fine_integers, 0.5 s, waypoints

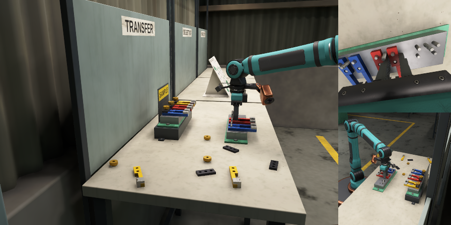R 431 -435 54, 0 0 -100, -36 -93 0, 22. Base. Camera 869 699 406, -11 -96 -26, -99 12 -2
43118,-43466,5439,-30868,5747,-34,2158,0,0,0

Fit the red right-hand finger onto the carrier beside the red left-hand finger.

43129,-43515,5276,-30935,5762,34,3657,6,-8,-1
